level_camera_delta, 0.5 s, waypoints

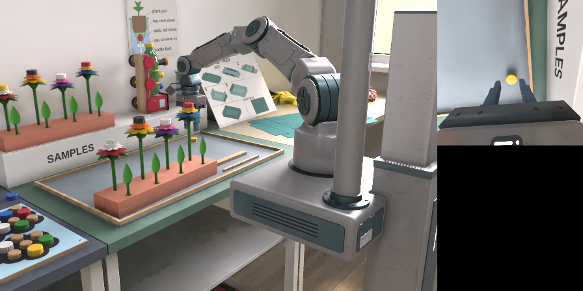R -105 422 1589, 1 100 -1, -71 1 70, 40. Base. Camera 1267, 0 30 95, 100 1 0

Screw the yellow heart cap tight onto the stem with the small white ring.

R503522507501496500500 B500500500
